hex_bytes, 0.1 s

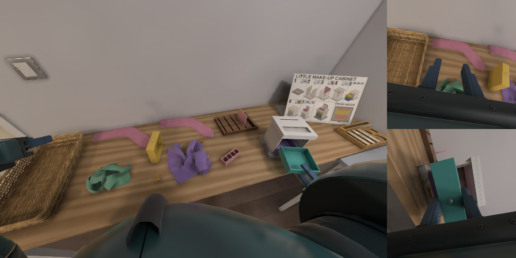R 466 512 280, -21 -9 97, -1 -100 -10, 36. L -455 286 247, -13 55 82, 99 0 16, 38. Base. Head -15 44. Camera 587, 0 69 72, 100 0 0

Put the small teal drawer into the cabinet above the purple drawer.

7FE801825800800800FE4800800800800800800A83800800800800800
